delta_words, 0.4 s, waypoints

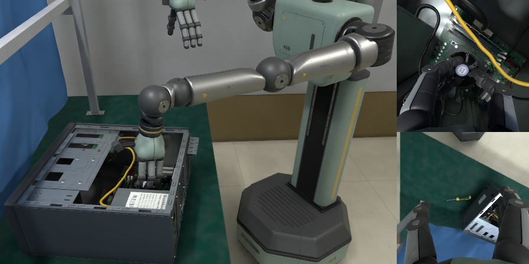R -55 323 1100, 0 100 0, 52 0 -86, 126, tips 0 -75 145, 23 74 147, 0 74 147, -23 74 147. L -148 609 745, -17 98 -7, -39 0 92, 30, tips 0 25 145, 23 -8 147, 0 -23 147, -23 -8 147. Camera 705, 0 52 85, 100 0 0

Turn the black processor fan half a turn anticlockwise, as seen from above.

R right 0 L right 0 tipaway 7 ccw 44 tipleft 3 close 1t500499500i500500500m500499500r500500500
